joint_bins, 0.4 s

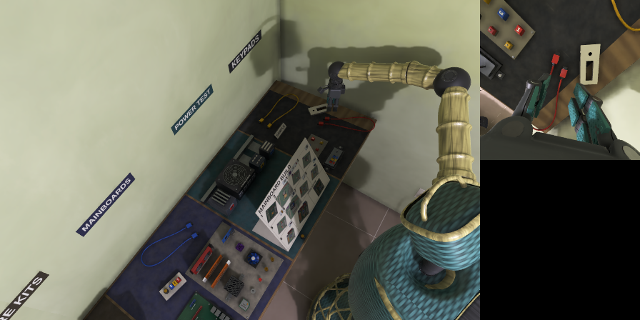R joints 114 53 42 78 -67 -67 -30, 823 -540 131, -2 1 -100, 69 -72 -2, 45. Torso joints 732. Base. Camera 122 444 1513, 47 -26 -85, -63 -77 -11

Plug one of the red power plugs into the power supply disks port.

115 126 126 121 129 142 124 102 126 128 128 128
